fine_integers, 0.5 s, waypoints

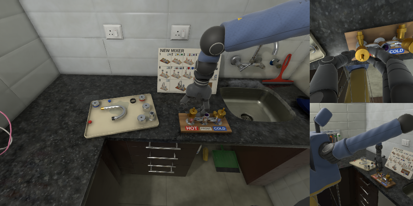R 583 -258 106, 0 -1 -100, -33 -95 1, 29, tips 0 -26 176, 15 26 178, -15 26 178. Base. Head -6 44. Camera 138 -15 619, 71 -7 -70, -10 -99 0
58265,-25824,10557,30919,-5184,43,2929,0,-2596,17636,1517,2569,17761,-1517,2599,17786,0,0,0,-1021,7658

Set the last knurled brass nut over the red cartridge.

58464,-25844,9957,27964,-14188,-27,1423,0,-1290,17227,1517,1378,17370,-1517,1398,17388,-1,-9,-6,-1003,7658
